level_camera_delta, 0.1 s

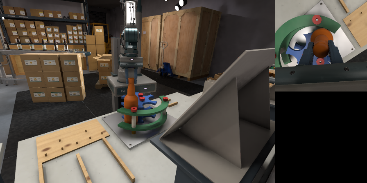R -28 203 665, 2 97 -26, -100 0 -8, 29. Base. Camera 470, 1 36 93, 100 -2 0

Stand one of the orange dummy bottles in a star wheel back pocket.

R499500501500500500490
